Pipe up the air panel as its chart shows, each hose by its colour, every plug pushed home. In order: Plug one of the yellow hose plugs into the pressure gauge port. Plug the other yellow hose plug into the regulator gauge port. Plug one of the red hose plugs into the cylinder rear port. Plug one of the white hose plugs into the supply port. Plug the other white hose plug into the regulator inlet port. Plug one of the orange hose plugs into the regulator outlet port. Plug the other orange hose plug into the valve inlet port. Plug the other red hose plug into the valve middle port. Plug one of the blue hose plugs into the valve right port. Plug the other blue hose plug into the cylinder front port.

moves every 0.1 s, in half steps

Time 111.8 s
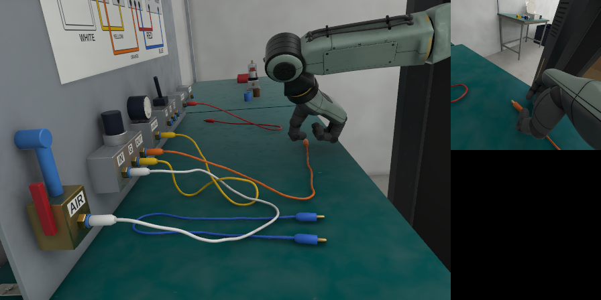C519 R544566438485591538597507522014t523533628i523580630m508552589r487548579e606497385

R490530526500502500500t500502500i500498500
R495524515i500498499
R500518506t501508497i501493497m500500497r500500498
R500510500t500501500i500499500m500501500r500500501
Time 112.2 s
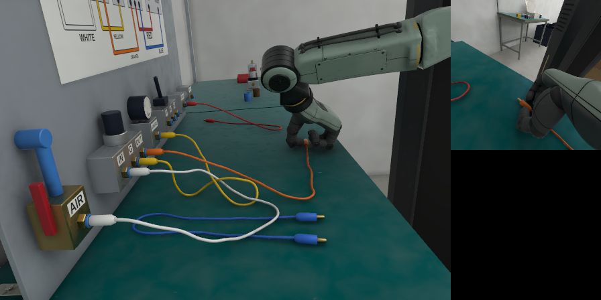C519 R544571441485591538597507521007t523538627i524576628m508552588r487548578e603497385

Rt500503499i500496500m500500499r500500499
Rt500507498i501492498m500500497r500501497
Rt501511495i502489496r500500496
Rt501513495i502487495m500500496r500500496
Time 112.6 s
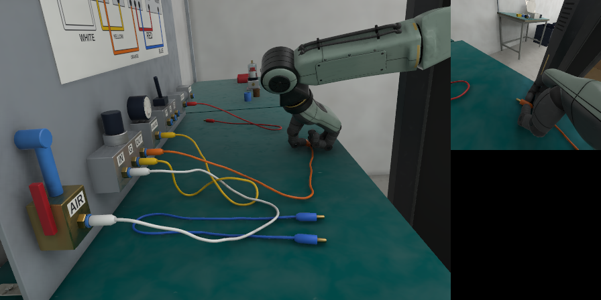C519 R543571440485591538597507521000t523543625i525570627m508552585r487549576e603497385

Rt501508497i501492497m500500496r500500497
Rt501510496i502490496m500500496r500500497
Rt501510495i502490495m500500496r500501497
Rt502514494i503486494m500500496r500501497
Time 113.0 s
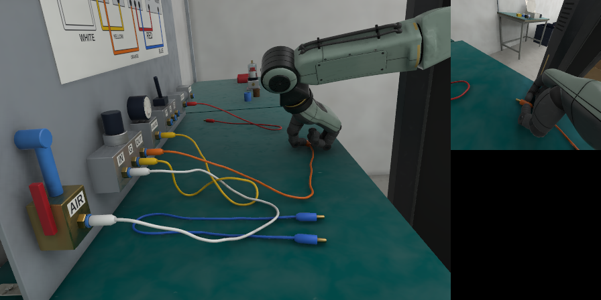C519 R543571440485591538597507521000t523544626i525570628m508552580r487549572e603497385

Rr500501497
Rm500501497r500501497
Rt501515493i499485493r500501497
hold
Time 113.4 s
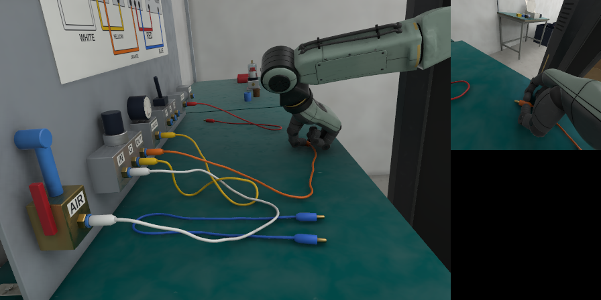C519 R543571440485591539597507521000t523544627i528569629m508553577r487551568e603497385

hold
hold
hold
R499480502
R494454500502496501500
